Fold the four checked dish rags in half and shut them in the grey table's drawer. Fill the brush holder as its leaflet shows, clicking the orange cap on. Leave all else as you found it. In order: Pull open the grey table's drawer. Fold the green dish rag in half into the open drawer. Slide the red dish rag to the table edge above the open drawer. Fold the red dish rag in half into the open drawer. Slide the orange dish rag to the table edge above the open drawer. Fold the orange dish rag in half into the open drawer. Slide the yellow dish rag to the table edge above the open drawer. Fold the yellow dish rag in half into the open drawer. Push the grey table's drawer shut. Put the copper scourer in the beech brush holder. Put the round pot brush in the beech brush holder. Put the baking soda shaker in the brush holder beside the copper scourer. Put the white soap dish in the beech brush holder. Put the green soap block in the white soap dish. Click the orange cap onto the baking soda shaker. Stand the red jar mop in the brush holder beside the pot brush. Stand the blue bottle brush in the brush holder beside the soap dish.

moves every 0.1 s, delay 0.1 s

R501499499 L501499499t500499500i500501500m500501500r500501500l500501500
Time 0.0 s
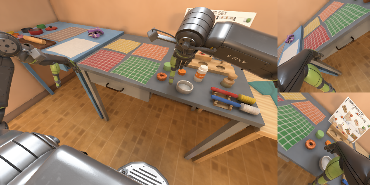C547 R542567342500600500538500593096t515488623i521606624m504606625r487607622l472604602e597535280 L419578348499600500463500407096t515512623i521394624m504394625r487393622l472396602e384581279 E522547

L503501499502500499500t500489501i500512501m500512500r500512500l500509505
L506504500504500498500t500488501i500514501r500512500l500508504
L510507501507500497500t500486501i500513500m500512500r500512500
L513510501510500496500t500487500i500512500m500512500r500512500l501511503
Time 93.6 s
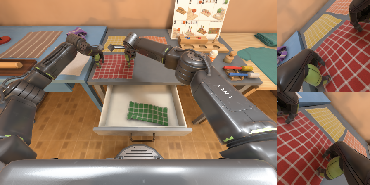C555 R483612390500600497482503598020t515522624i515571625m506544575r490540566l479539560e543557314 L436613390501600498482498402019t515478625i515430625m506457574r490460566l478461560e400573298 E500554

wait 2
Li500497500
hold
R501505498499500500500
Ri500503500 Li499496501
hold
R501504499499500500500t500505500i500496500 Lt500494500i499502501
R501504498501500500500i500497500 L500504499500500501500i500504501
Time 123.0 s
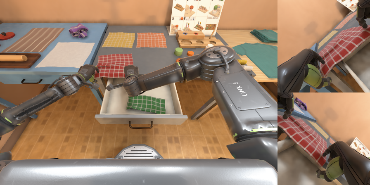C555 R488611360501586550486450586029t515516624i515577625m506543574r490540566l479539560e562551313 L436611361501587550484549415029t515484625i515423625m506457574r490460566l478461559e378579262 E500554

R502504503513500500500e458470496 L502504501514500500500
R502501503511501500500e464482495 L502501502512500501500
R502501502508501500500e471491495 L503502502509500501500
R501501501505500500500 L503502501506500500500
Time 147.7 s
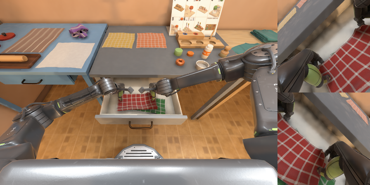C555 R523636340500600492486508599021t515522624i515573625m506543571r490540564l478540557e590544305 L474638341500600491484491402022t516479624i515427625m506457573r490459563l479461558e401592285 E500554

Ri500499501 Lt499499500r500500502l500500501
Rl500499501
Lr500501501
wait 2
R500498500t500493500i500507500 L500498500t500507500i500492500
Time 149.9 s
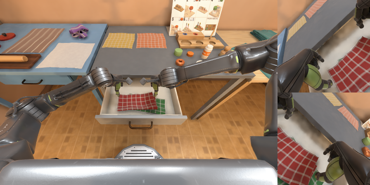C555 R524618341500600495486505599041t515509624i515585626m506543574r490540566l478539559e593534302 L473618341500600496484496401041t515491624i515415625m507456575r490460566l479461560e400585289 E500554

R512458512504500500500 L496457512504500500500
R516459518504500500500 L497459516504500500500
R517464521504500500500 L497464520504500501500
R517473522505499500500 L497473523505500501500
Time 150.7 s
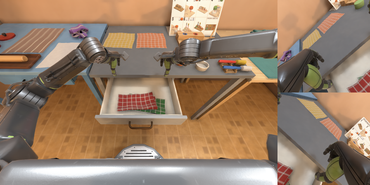C555 R538594358500599510485490598041t515509624i515585626m506543574r490540566l478539559e603522292 L471593359500599511483510402041t515491624i515415625m507456575r490460566l479461560e402574297 E500554

R519493535507498499500 L504493535508502500500e509495508
R519494535507498500500 L505495536507501500500e512497509
R517496533507499500500 L505496533506501500500
R514498527506499500500 L505497527506501500500
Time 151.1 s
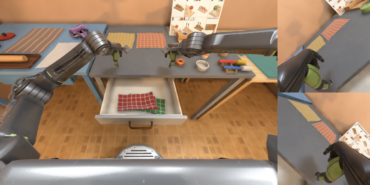C555 R546591374500598520482481596041t515509624i515585626m506543574r490540566l478539559e605524291 L473591375500598520481520404041t515491624i515415625m507456575r490460566l479461560e407572300 E500554

R510498520504499500500 L504498520505501500500
R505498511 L502499511
R501498503
L499499499
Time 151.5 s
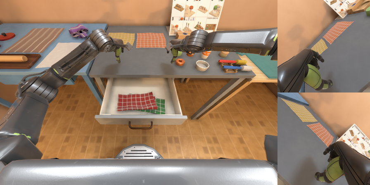C555 R549591381500597524481477595041t515509624i515585626m506543574r490540566l478539559e604526292 L475590382500597525479524405041t515491624i515415625m507456575r490460566l479461560e410572302 E500554

hold
hold
hold
R495499494499501500500t500514500i500489500
R490499488497501500500
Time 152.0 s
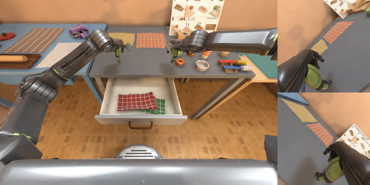C555 R550591381500597524481477595040t515509624i515584626m506543574r490540566l478539559e604526292 L475590382500597525479525405041t515491624i515415625m507456575r490460566l479461560e411572302 E500554

R485500483495501500500t500512500i500489500
R483501479494502500500t500509500i500487500
R480503476493502499500t500508500i500487500
R478505474492502499500t500509500
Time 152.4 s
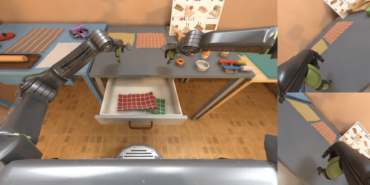C555 R543591374500599517483484597015t515525624i515567626m506543574r490540566l478539559e602525293 L475590382500597525479525405041t515491624i515415625m507456575r490460566l479461560e411572302 E500554

R479507474491502500500i500495499
R481508475491502500500t501506498i502490497m500500499r500500499l501500499e488494506
R483509476491502500500t500503500i500497500m500501500r500499500l501500500e487494507
R484510477491502499500t501507498i501494498m500500499r500500499
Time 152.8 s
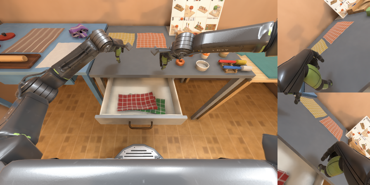C555 R534595363501600504486496599001t515534623i516556624m506543574r490540566l479539559e598522295 L475591382500597525479525405041t515491624i515415625m507456575r490460566l479461560e411572302 E500554

R485511477491502499500t502517494i503485494m500500497r500500497l500501498
R487512478492502500500t500501500i500498500m500500501r500501500l500501500
R489513479493502500500t500507498i501493498m500500499r500500499l500500499
R490514480494501500500t499496502i498505502m500500502r500500502l500500502
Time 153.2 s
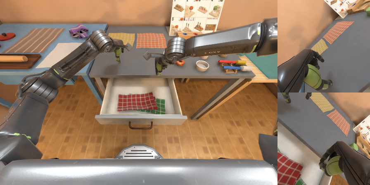C555 R526603356501600492488509599000t516539623i517552624m506543573r490540565l479540558e593524302 L472593384500597525481525405041t515491624i515415625m507456575r490460566l479461560e410575303 E500554

R490517480494500500500t499496502i498507502
R490520480495500499500l500500501
R491523481495501499500
R492524482495501499500i500501500
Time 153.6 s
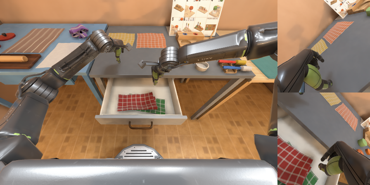C555 R524609345502599483490517598000t515536624i516558626m507544574r490540566l479539560e591524301 L475591382500597525479525405041t515491624i515415625m507456575r490460566l479461560e411572302 E500554

R493527483495500500500
R494528483495500500500
R495527485495500499500e489513508
R496526487496500499500
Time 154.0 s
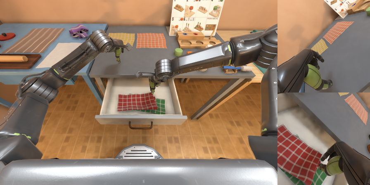C555 R521621337502597476491524597001t515535625i516558625m507544574r490540566l478539560e587530304 L475591382500597525479525405041t515491624i515415625m507456575r490460566l479461560e411572302 E500554

R498521490497501500500
R499516492497501500500
R500508496
hold
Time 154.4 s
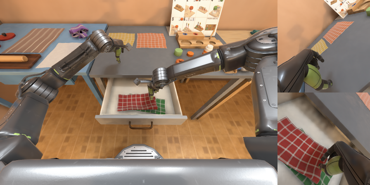C555 R520630334503596471492530595001t515535625i516558625m507544574r490540566l478539560e584536307 L475591382500597525479525405041t515491624i515415625m507456575r490460566l479461560e411572302 E500554

hold
R500499499
R500501499
R500503498
R500505498
R500505498
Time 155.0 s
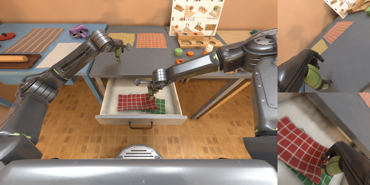C555 R520631334503596471492529595001t515535625i516558625m507544574r490540566l478539560e584537307 L475591382500597525479525405041t515491624i515415625m507456575r490460566l479461560e411572302 E500554

R500505499
R500504499
R500505498
R501505498
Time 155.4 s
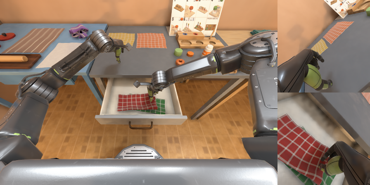C555 R520633333503596471492529595001t515535625i516558625m507544574r490540566l478539560e584538307 L475591382500597525479525405041t515491624i515415625m507456575r490460566l479461560e411572302 E500554

R501505498
R500504498
R500504497
R500504496500499501500
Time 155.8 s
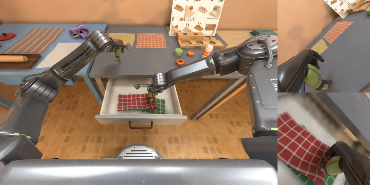C555 R520636333503596471492529595001t515535625i516558625m507544574r490540566l478539560e583540308 L475591382500597525479525405041t515491624i515415625m507456575r490460566l479461560e411572302 E500554

R500502495
R501501495
R501500495
R501499494
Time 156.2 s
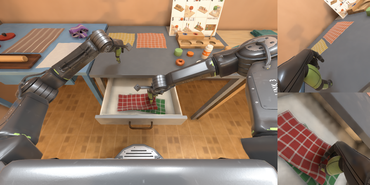C555 R520637331502596471491529595001t515535625i516558625m507544574r490540566l478539560e584541308 L475591382500597525479525405041t515491624i515415625m507456575r490460566l479461560e411572302 E500554

R501499493
R501499493
R501499494
R500499494
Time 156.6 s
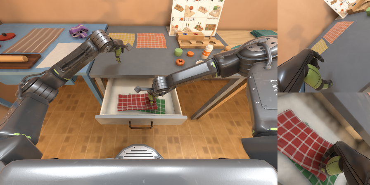C555 R520637329502596471491529595001t515535625i516558625m507544574r490540566l478539560e585541307 L475591382500597525479525405041t515491624i515415625m507456575r490460566l479461560e411572302 E500554

R500499493
R501499493
R501499493
R501499493
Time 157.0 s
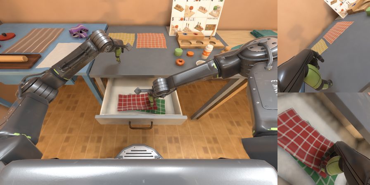C555 R520637326502596471491529595001t515535625i516558625m507544574r490540566l478539560e585541307 L475591382500597525479525405041t515491624i515415625m507456575r490460566l479461560e411572302 E500554

R501499494
R501499494
R500499493
R500499493
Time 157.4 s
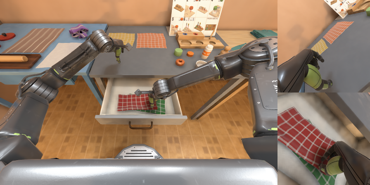C555 R521637324502596471491529595001t515535625i516558625m507544574r490540566l478539560e586541307 L475591382500597525479525405041t515491624i515415625m507456575r490460566l479461560e411572302 E500554

R501498494
hold
R500499498
Re497497501
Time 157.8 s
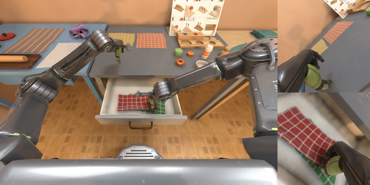C555 R521637322502596471491529595001t515535625i516558625m507544574r490540566l478539560e586541307 L475591382500597525479525405041t515491624i515415625m507456575r490460566l479461560e411572302 E500554

hold
hold
hold
R500501499e501504500
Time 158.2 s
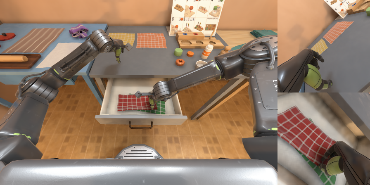C555 R521637322502596471491529595001t515535625i516558625m507544574r490540566l478539560e586541307 L475591382500597525479525405041t515491624i515415625m507456575r490460566l479461560e411572302 E500554

R500503499e501509500
R500502499500501499500e505512499
R501500498e503509499
R501500496e503506499
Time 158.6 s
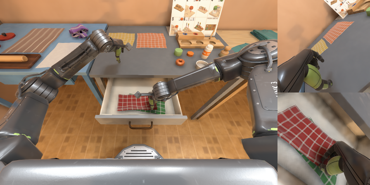C555 R521638322503596471492529595001t515535625i516558625m507544574r490540566l478539560e587543307 L475591382500597525479525405041t515491624i515415625m507456575r490460566l479461560e411572302 E500554

R500499497e501500500
R500500496e501501500
R500499496
R500499495
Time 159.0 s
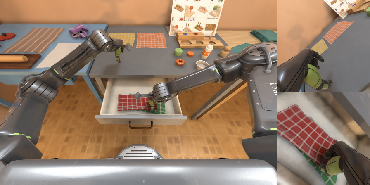C555 R521638320503596471492530595001t515535625i516558625m507544574r490540566l478539560e587545306 L475591382500597525479525405041t515491624i515415625m507456575r490460566l479461560e411572303 E500554

R500499495
R500499494
R501499494
R501499496
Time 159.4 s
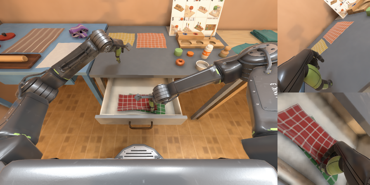C555 R521638318503596471492529595001t515535625i516558625m507544574r490540566l478539560e588545306 L475591382500597525479525405041t515491624i515415625m507456575r490460566l479461560e411572302 E500554

hold
hold
hold
R500500498498500500500
R500501498496499500500
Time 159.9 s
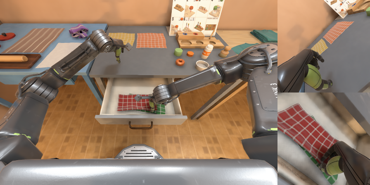C555 R521638318503595470492530595001t515535625i516558625m507544574r490540566l478539560e588545306 L475591382500597525479525405041t515491624i515415625m507456575r490460566l479461560e411572302 E500554

R500501498496499500500
R500500497496500500500
R500499496497500500500
R500499496497500500500
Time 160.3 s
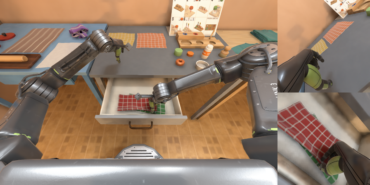C555 R521638317503593464491536593000t515535625i516558625m507544574r490540566l478539560e588545306 L475591382500597525479525405041t515491624i515415625m507456575r490460566l479461560e411572302 E500554

R500500496497500500500
R501500496497500500500
R501499495497500499500
R501499495497500499500
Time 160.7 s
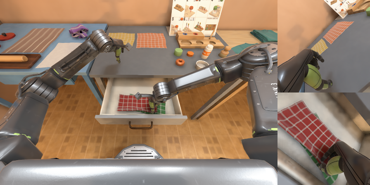C555 R521638315503592460491540591000t515535625i516558625m507544574r490540566l478539560e588545306 L475591382500597525479525405041t515491624i515415625m507456575r490460566l479461560e411572303 E500554

R500499495497500500500i499501501
R500500495497500500500
R500500496
R500499499500500500500i500501500
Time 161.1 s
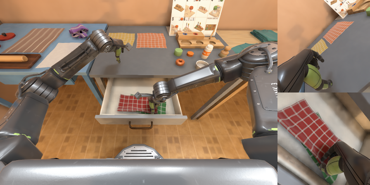C555 R521638314504590457492544590000t515535625i516558626m507544574r490540566l478539560e588545306 L475591382500597525479525405041t515491624i515415625m507456575r490460566l479461560e411572303 E500554

R500499500501500500500
hold
hold
Ri499502500
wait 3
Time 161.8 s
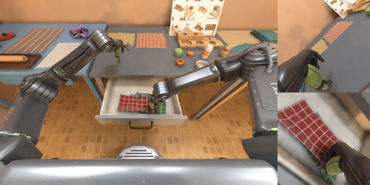C555 R521638314504590457492543590001t515535625i516558625m507544574r490540566l478539560e587545306 L475591382500597525479525405041t515491624i515415625m507456575r490460566l479461560e411572303 E500554

R500497499
R500495499
R501494500i500501500
R501493500i500499500
R500493499
